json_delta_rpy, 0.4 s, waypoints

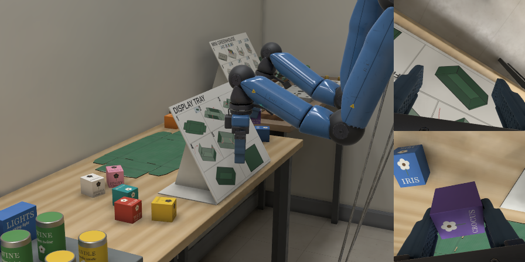R 424 -389 128, 26 1 -97, -7 100 -1, 58. L 458 48 113, 0 0 -100, 0 100 0, 94. Base. Camera 419 1701 653, 10 -96 -27, -100 -10 0

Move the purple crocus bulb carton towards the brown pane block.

{"right": {"position": {"x": 44.7, "y": -128.2, "z": 2.7}, "rotation": {"roll": 0.1, "pitch": 0.1, "yaw": 0.0}, "grip": 0.51}, "left": {"position": {"x": 0.7, "y": -0.9, "z": -0.3}, "rotation": {"roll": 0.1, "pitch": 0.0, "yaw": 0.0}}}
